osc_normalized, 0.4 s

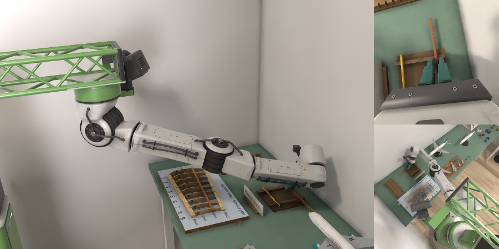R 982 -62 31, 0 57 -82, 100 0 0, 14. Base. Camera 282 -1172 841, 25 89 -39, 96 -29 -5

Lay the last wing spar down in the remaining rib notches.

[0.000, 0.000, 0.000, 0.000, 0.000, 0.000, 1.00, 0.000, 0.000, 0.000]
